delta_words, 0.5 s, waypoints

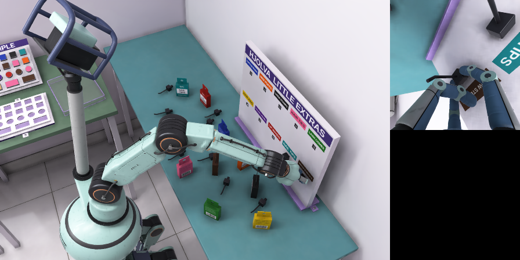R 371 1253 800, 56 79 25, 71 -61 35, 29, tips 0 28 102, 18 8 146, -18 8 147. Base. Camera 2231, -2 76 64, 100 2 0

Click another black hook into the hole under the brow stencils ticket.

R right 0 tipaway 0 open 16t500500499i510506499m489506499
